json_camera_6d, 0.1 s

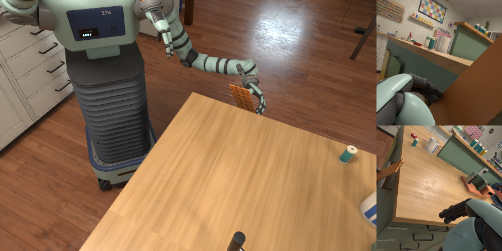R -78 -263 860, 3 66 75, 43 67 -61, 81, tips 13 -10 103, 18 89 104, 3 90 105. L 232 -66 1004, -53 82 -23, -78 -36 50, 58, tips 11 -5 105, 18 -75 105, 4 -78 105. Camera 1480, 5 -67 -74
{"right": {"position": [-0.078, -0.263, 0.860], "rotation": [0.903, -0.339, 0.265, 0.429, 0.667, -0.609], "gripper": 0.081, "thumb": [0.013, -0.010, 0.103], "index": [0.018, 0.089, 0.104], "middle": [0.003, 0.090, 0.105]}, "left": {"position": [0.232, -0.066, 1.004], "rotation": [-0.326, -0.450, -0.831, -0.784, -0.363, 0.504], "gripper": 0.058, "thumb": [0.011, -0.005, 0.105], "index": [0.018, -0.075, 0.105], "middle": [0.004, -0.078, 0.105]}}

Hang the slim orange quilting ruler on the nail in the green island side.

{"right": {"position": [-0.074, -0.266, 0.872], "rotation": [0.900, -0.345, 0.267, 0.436, 0.667, -0.605], "gripper": 0.081, "thumb": [0.013, -0.010, 0.103], "index": [0.018, 0.089, 0.104], "middle": [0.003, 0.090, 0.105]}, "left": {"position": [0.234, -0.040, 1.049], "rotation": [-0.217, -0.523, -0.824, -0.830, -0.345, 0.438], "gripper": 0.044, "thumb": [0.015, -0.037, 0.099], "index": [0.017, -0.051, 0.102], "middle": [0.003, -0.070, 0.105]}}
